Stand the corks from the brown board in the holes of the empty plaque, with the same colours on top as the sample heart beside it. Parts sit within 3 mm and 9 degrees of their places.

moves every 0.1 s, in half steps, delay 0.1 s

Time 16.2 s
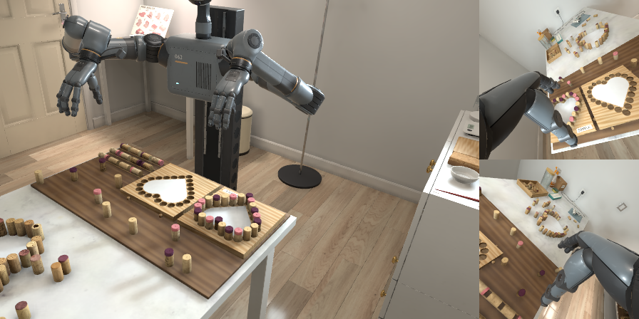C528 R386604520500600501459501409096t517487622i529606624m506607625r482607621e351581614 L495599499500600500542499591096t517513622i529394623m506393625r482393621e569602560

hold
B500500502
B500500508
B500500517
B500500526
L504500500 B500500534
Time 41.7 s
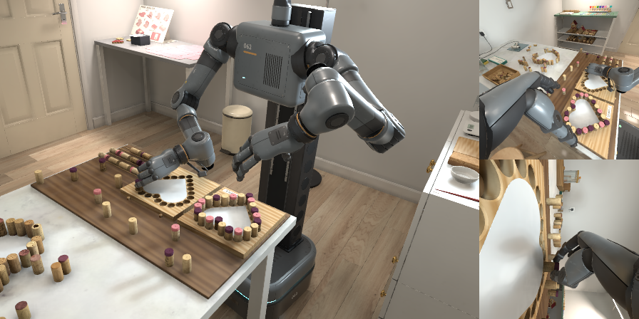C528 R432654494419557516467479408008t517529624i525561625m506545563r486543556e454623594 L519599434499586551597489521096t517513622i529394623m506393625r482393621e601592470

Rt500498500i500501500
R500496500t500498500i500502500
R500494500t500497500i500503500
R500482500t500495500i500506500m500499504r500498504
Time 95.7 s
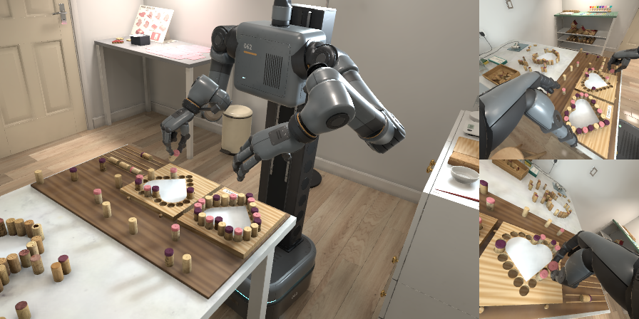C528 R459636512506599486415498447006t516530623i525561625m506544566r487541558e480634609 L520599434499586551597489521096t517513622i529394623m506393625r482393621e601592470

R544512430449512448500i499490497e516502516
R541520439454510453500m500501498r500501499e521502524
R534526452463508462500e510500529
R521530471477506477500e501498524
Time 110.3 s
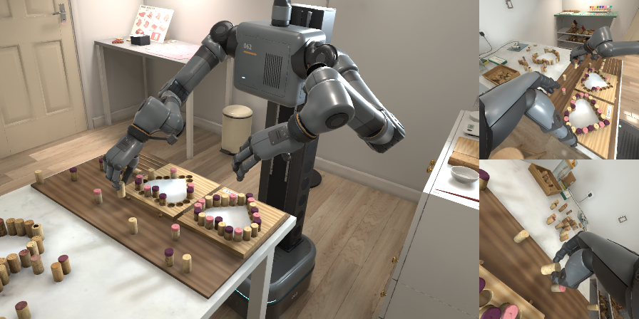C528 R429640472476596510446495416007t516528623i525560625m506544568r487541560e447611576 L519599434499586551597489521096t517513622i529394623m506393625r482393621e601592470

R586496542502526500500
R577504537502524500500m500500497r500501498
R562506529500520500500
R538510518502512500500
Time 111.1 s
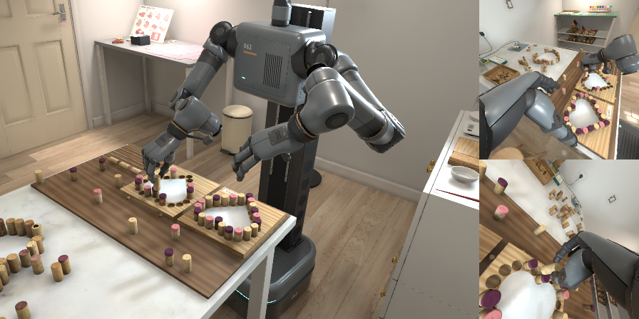C528 R447641481478596516431496428008t516528623i525560625m506545563r487542557e456617576 L519599434499586551597489521096t517513622i529394623m506393625r482393621e601592470

hold
hold
R500508496502500502500
R501518492
R501530492502500500500
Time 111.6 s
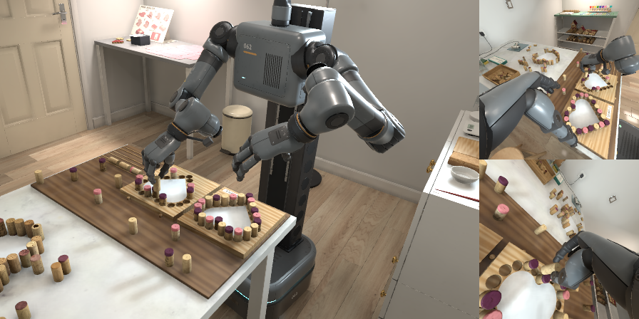C528 R447643480477596517431496428008t516528623i525560625m506545563r487542557e456617576 L519599434499586551597489521096t517513622i529394623m506393625r482393621e601592470

R500540496
R500534500
R500520502
R500514502
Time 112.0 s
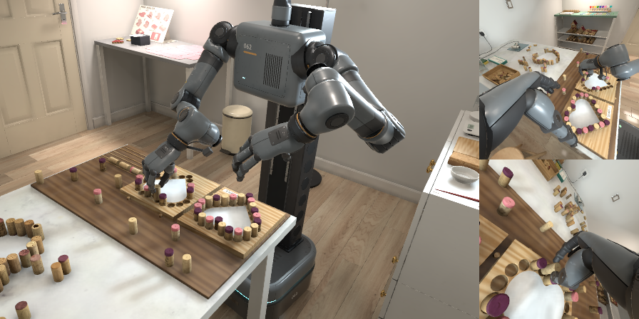C528 R447650480478596517431497428008t516528623i525560625m506545563r487542557e457618576 L519599434499586551597489521096t517513622i529394623m506393625r482393621e601592470

R500512500
R500512500
R500510500
hold
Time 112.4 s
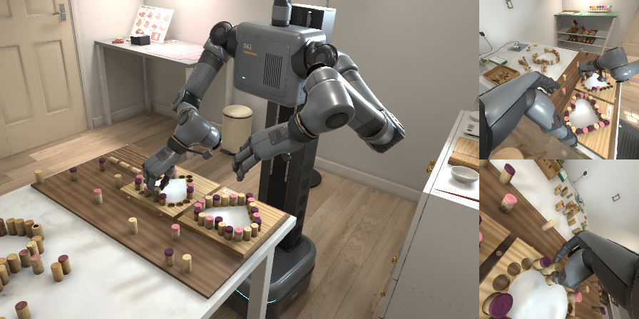C528 R447652480478596517431496428008t516528623i525560624m506545563r487542557e458619577 L520599434499586550597489521096t517513622i529394623m506393625r482393621e601592470

hold
hold
R498516502t505518495i499484494m500500501
R497526506t506528490i498474488e495502507
R497532508t506531488i498472486
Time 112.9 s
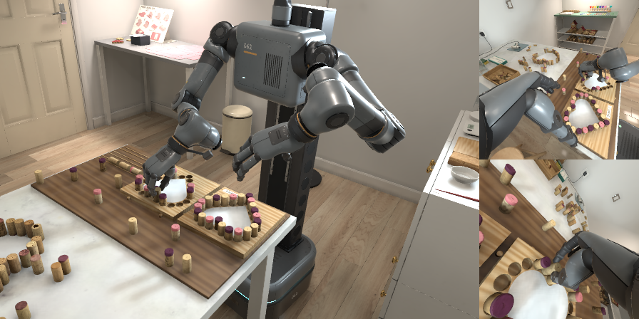C528 R447653480478596517431496428007t516528623i525559624m506545564r487542557e457619577 L520599434499586551597489521096t517513622i529394623m506393625r482393621e601592470

R497532508i498471486
R497528506i498471485
Rt509529488m500500499
R495522509t507528489
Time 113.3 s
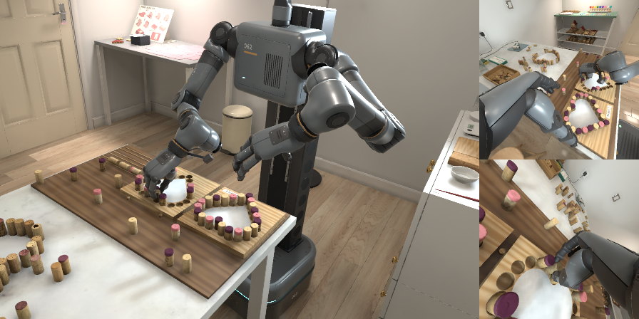C528 R447655480477596516431495428005t513530622i525559624m506545564r487542557e457619578 L520599434498586550597489521096t517513622i529394623m506393625r482393621e601592470

hold
R495520507504502500500t505522493i498477490
R496512502t502507498i499492497
R498506500t501500500i500501500
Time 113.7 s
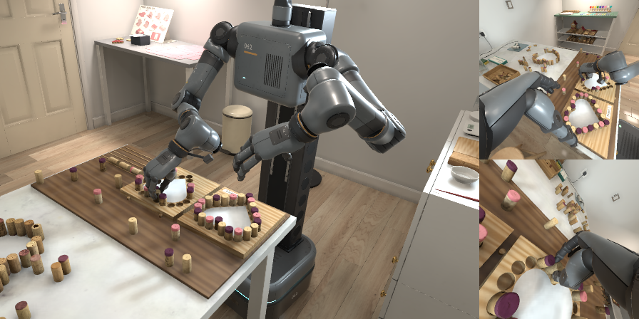C528 R448655480477596516430496428006t513530622i525559624m506545563r487542557e457619577 L520599434498586550597489521096t517513622i529394623m506393625r482393621e601592470

R500502500t501499500
R500500500t501499500i500502500
R500496500t501498500i500502500
R500492500t501495500i501507500m500500502r500499501
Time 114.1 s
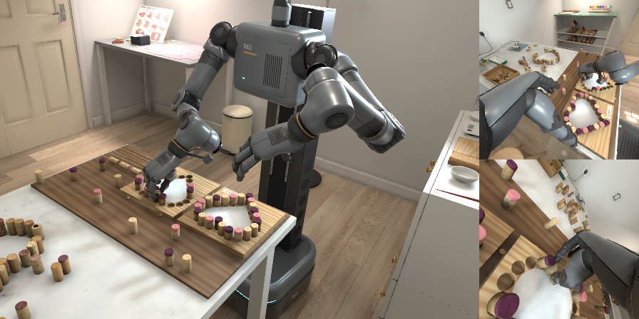C528 R447655480478596517430497429009t513527622i525562625m506545563r487542557e458619577 L519599434499586551597489521096t517513622i529394623m506393625r482393621e601592470

R500480500t503494500i501509500m500500506r500499505
R498466502500498500500t503497501i501505500m500499509
R485446510500496500500t502496501i500505500r500499506
R466432522500490500500t501498501m500500505r500499505
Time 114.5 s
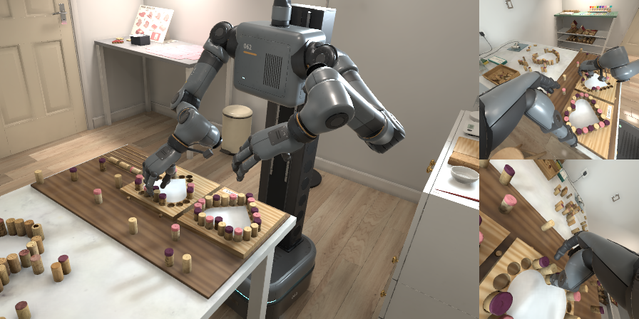C528 R446647480478596517431497427018t516522623i526570625m506544571r487541562e456618577 L519599434499586551597489521096t517513622i529394623m506393625r482393621e601592470

R435446542500482500500m500500503r500499504e452488552
R408472559498476498500e444490583
R394492569498472498500m500500502e446490603
R394508571498472500500m500500501r500500501e454486606
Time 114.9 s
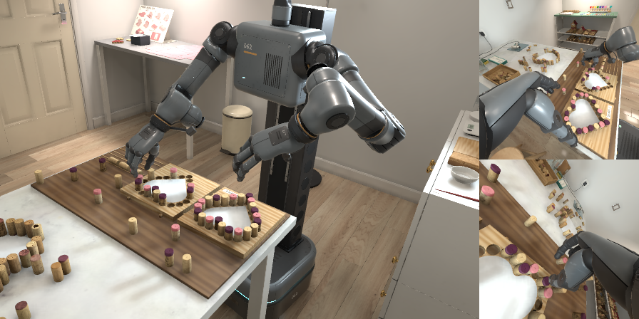C528 R428640492476596512445496417021t516521624i526572625m506544574r487540566e445616593 L519599434499586551597489521096t517513622i529394623m506393625r482393621e601592470

R407528562498476500500
R423546550498480500500 L502500500
R453546530500488500500
R479534513500494500500
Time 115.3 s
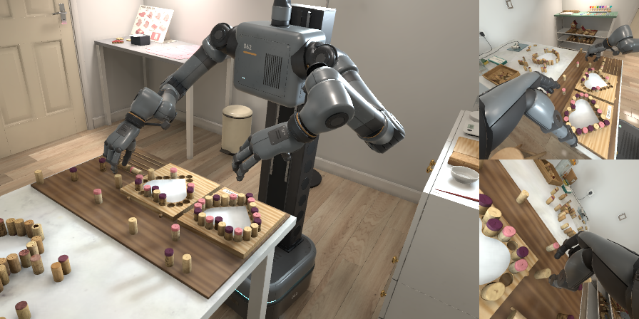C528 R412648503474596507458495409021t516521624i526572625m506544575r487540567e441614610 L519599434499586551597489521096t517513622i529394623m506393625r482393621e601592470

R494518503
hold
hold
hold
hold
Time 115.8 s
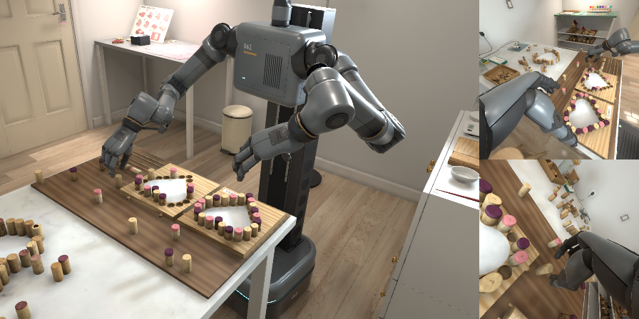C528 R411650503474596507459495409021t516521624i526572625m506544575r487540567e441614610 L520599434499586551597489521096t517513622i529394623m506393625r482393621e601592470

R502506500
R502514500500500498500t501503500i500499500
R500518500t501505500i500496500
R498520500t500505500
R500518502t500505500i500496500
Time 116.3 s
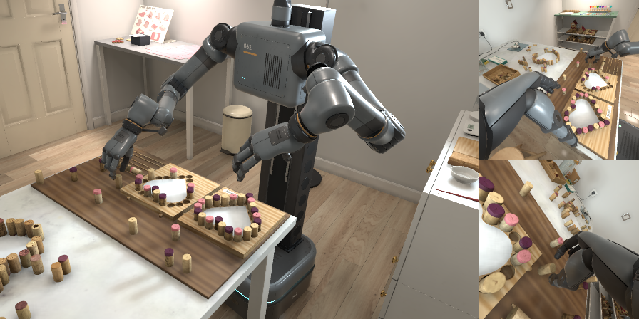C528 R412653503475597507459496409016t517524624i526570625m506544575r487540567e442615610 L520599434499586551597489521096t517513622i529394623m506393625r482393621e601592470

R500512502t500504500i500496500
R500506500t500504500
Rt500504500i500496500
Rt500504500i500496500
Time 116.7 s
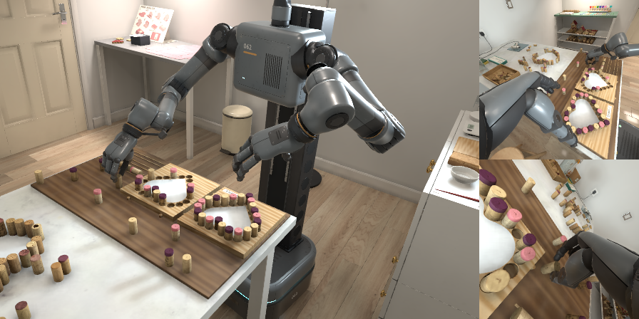C528 R412655503475597507459496409009t517529624i525566625m506544575r487540567e443615611 L520599434499586551597489521096t517513622i529394623m506393625r482393621e601592470

R500500500t500502500i500496500
R500498500t500503499i500498499
R500486500t501507498i500495498m500500497r500500497
R502466502t501508498i500494498
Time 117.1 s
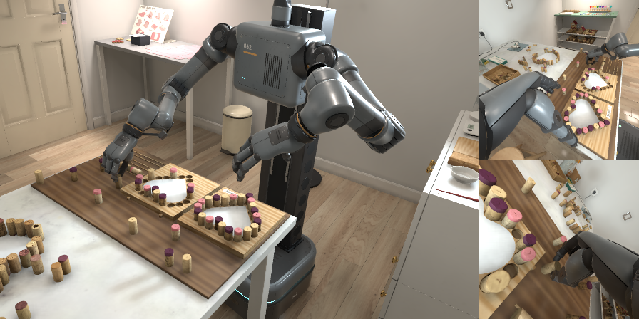C528 R412655503475597507459496409008t516530624i525564625m506544575r487540567e442615611 L520599434499586551597489521096t517513622i529394623m506393625r482393621e601592470

R515440506t501508498i499493498m500500497r500500497
R536422512m500500497r500500497
R567428520i499492498m500500497r500500497
R590446527t502509498i499491498m500500497r500500497e505504511
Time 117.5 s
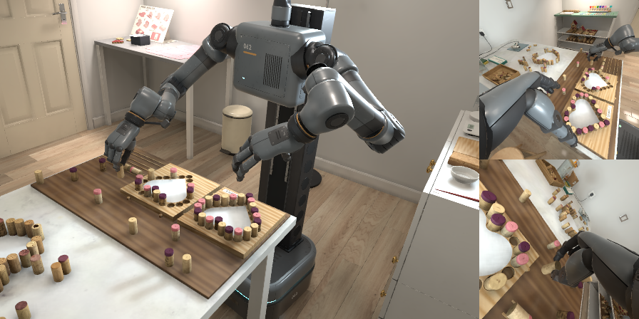C528 R417641504475597506459495409006t516531623i525564624m506544571r487540563e441614612 L519599434499586551597489521096t517513622i529394623m506393625r482393621e601592470

R605472532i499490497m500500497r500500497e516512514
R609492533t502510497m500500497e524520513
R596510531m500500497r500501497
R578520525502500500500
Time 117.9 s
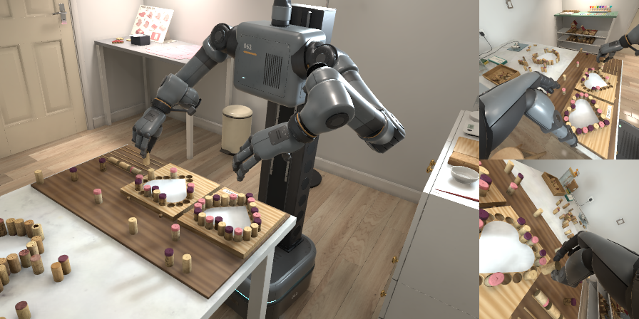C528 R439636511475597506459495409006t516531623i525563624m506544567r487540559e446617615 L520599434499586551597489521096t517513622i529394623m506393625r482393621e601592470

R550524514m500500497
R523522505m500501498r500501499
R506516501
hold
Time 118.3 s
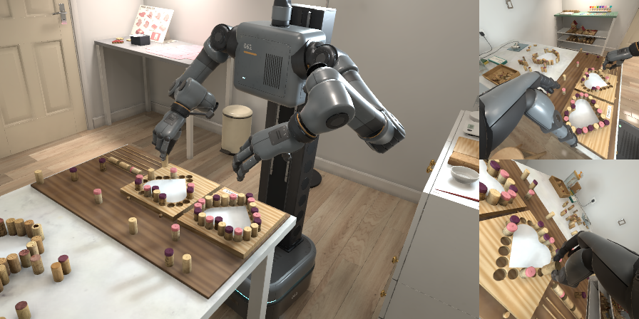C528 R448641514475597507459496409006t516531623i525563624m506544564r487542557e449619617 L520599434499586551597489521096t517513622i529394623m506393625r482393621e601592470

R500500500
hold
R500500502498500500500
R500508504492500501500
R503518506486500502500
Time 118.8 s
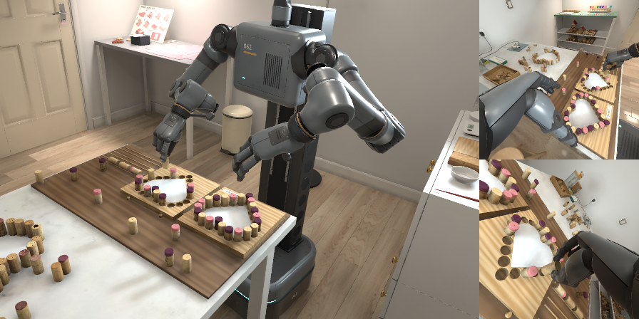C528 R448641514475597506459494409006t516531623i525563624m506545564r487542557e449619618 L520599434499586551597489521096t517513622i529394623m506393625r482393621e601592470

R502532504
R500542502t503510498r500501499
R500534500
R500522500
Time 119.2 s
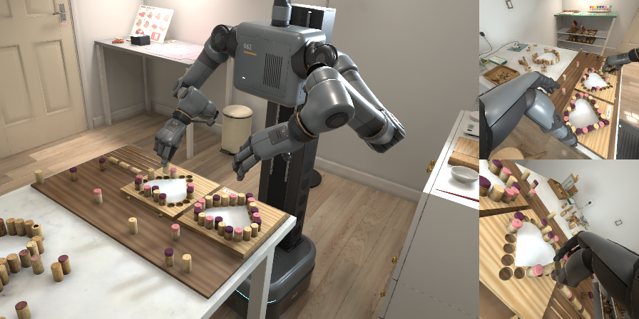C528 R449648515474597501459490409006t516531623i525563624m506545564r486542556e452620623 L520599434499586551597489521096t517513622i529394623m506393625r482393621e601592470

R500514500
R500512500
R500510500
R500508500
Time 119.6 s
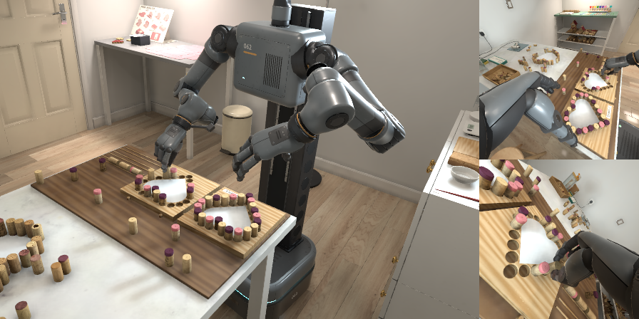C528 R449651514474597501459489409006t516531624i525563624m506545564r486543556e452621623 L520599434499586551597489521096t517513622i529394623m506393625r482393621e601592470

R500508500
hold
hold
R498516504t504514496i499488496r500500501
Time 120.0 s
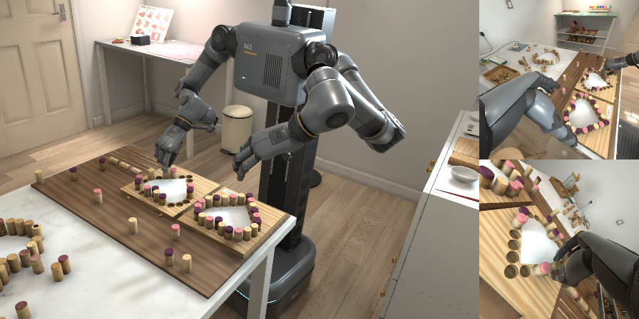C528 R449652514474597500459489410006t516531623i525563624m506545564r486543556e452621623 L520599434499586550597489521096t517513622i529394623m506393625r482393621e601592470

R499526506t505523491i498479491m500500501
R499530506t506531487i498471486
R499534506
R499530506m500500499
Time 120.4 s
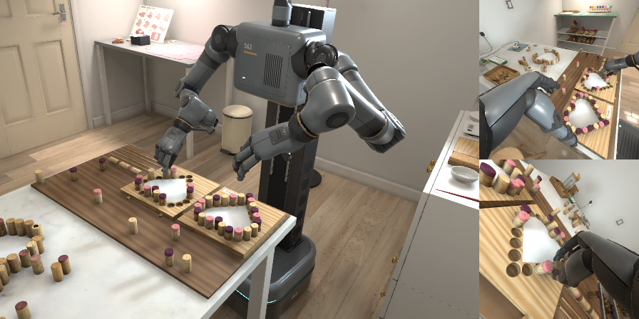C528 R449654515474596499459488410004t514533623i525563624m506545564r486543557e453621625 L520599434499586550597489521096t517513622i529394623m506393625r482393621e601592470

Rt506528488e499496506
hold
R497522506 L496500498
R497520506t506521492i498478491
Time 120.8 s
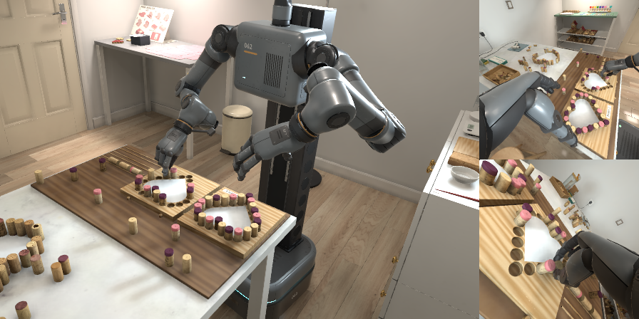C528 R449655515474596499459488410003t512535622i525563624m506545563r486543557e453620625 L520599434498586550597489521096t517513622i529394623m506393625r482393621e601592470

R498512502t502507498i499492498 L496500498
R500504500t500499500i500501500
R500502500t500498500
R500500500t501498500i500501500
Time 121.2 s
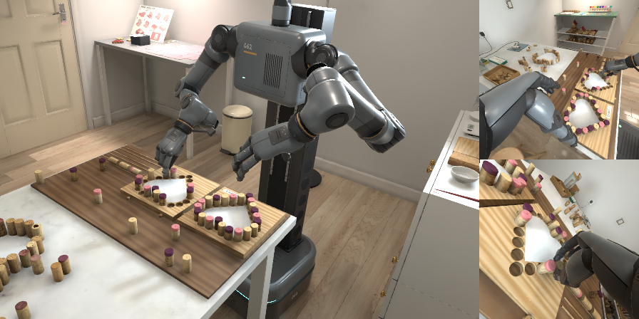C528 R449655515474597500459489410006t512533622i525565625m506545563r486543557e453621624 L519599434499586551597489521096t517513622i529394623m506393625r482393621e601592470

R500496500t501498500i500502500
R500490500t501493500i500505500m500500502r500499501 L502500500
R500480500t503492501i501506500m500500506r500499505
R498468500t503494501i500504500m500498507r500498506
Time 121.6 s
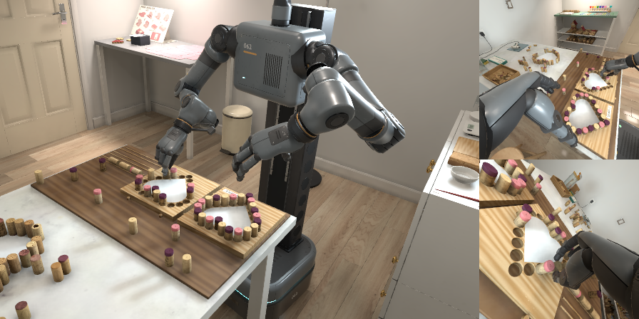C528 R449653515474597500459489409013t513527622i526569625m506545566r487542558e453620624 L520599434499586551597489521096t517513622i529394623m506393625r482393621e601591470

R496460502t503494501i500504500m500499507r500498507
R488458503i500501501m500500505r500499505
R461472509i500501500m500501504
R431490516502500500500r500500502
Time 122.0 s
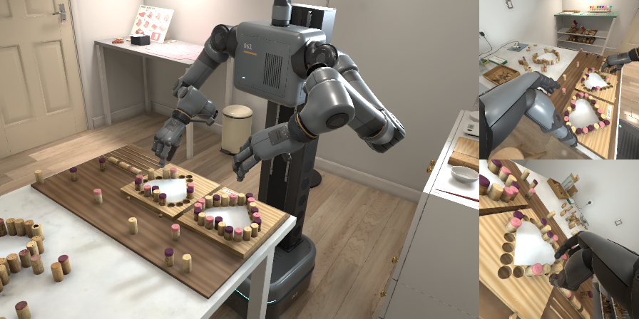C528 R445645516474597501459489409020t516522623i526573625m506544573r487540565e450619624 L520599434499586551597489521096t517513622i529394623m506393625r482393621e601591470

R404500522504500500500e468464532
R386500526504500500500m500500501e464456535
R380498527504500500500e468456532
R383500528e473458525
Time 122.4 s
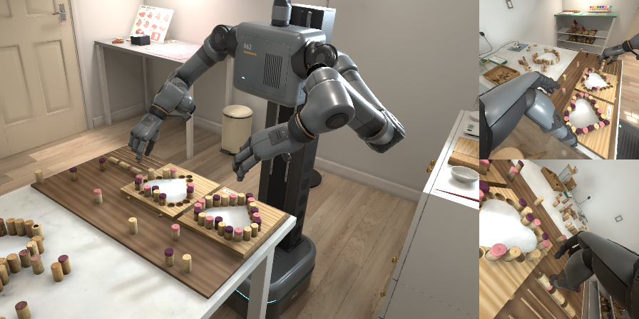C528 R422645521475597504459493409020t516521623i526572625m506544575r487540567e443610631 L519599434499586551597489521096t517513622i529394623m506393625r482393621e601592470

R383500528504500500500e474458519
R384502526e475462511
R398508522502500502500
R420518520502502502500
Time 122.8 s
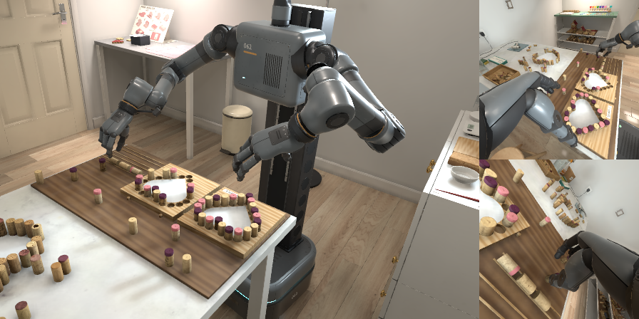C528 R398646527475597506459495409021t516521623i526572625m506544575r487540567e438602634 L520599434499586551597489521096t517513622i529394623m506393625r482393621e601592470

R451522512
R478520505
R496512500
hold
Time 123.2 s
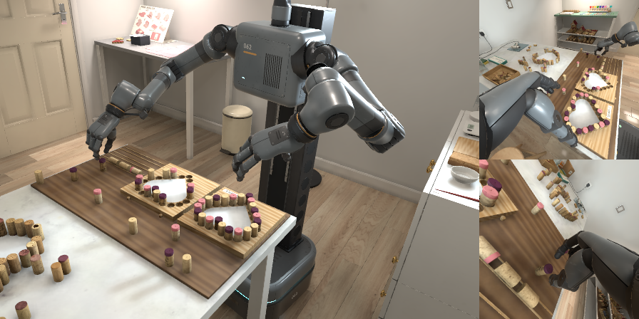C528 R391649528475597507458495409021t516521623i526572625m506544575r487540567e438602633 L520599434499586551597489521096t517513622i529394623m506393625r482393621e601592470

R500502500
hold
hold
R500506500502498500500
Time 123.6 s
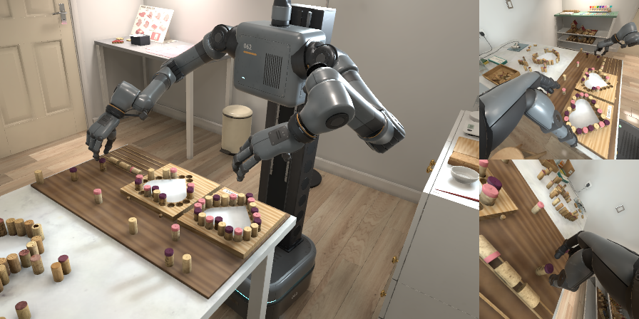C528 R391650528475597507458495409021t516521623i526572625m506544575r487540567e438602633 L520599434499586551597489521096t517513622i529394623m506393625r482393621e601592470

R500514502t501502500i500498500
R500520500t501504500i500496500
R500522500
R500518500t500504500i500496500
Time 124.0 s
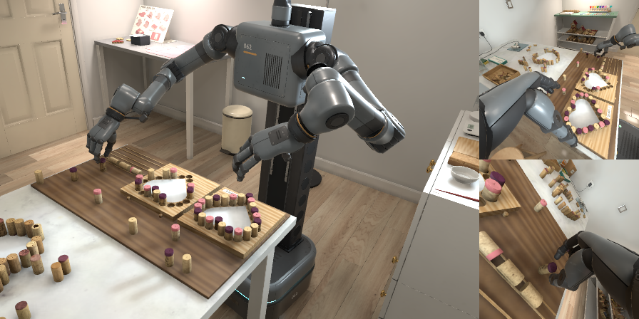C528 R391654528475597507459496409016t517524623i526569625m506544575r487540567e438603633 L520599434499586551597489521096t517513622i529394623m506393625r482393621e601592470

R498514502t500503500i500496500
Rt500503500i500496500
Rt500503500i500496500
Rt500503500i500496500
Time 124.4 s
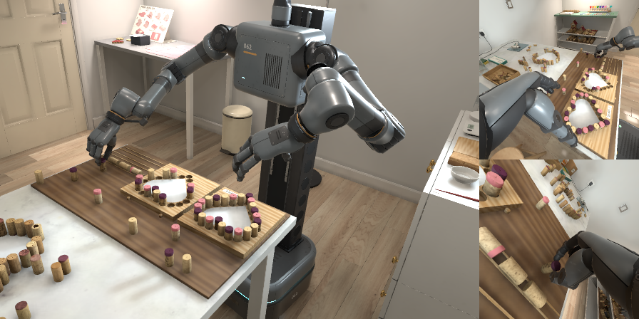C528 R391655529475596507459496409010t517527623i525565625m506544575r487540567e439604633 L520599434499586551597489521096t517513622i529394623m506393625r482393621e601592470

Rt500503500i500496500
R502498500t500499500i500499500
R504484498t500504499i500496499m500500499r500500499
R512466497t501508498i500493498m500500497r500500497
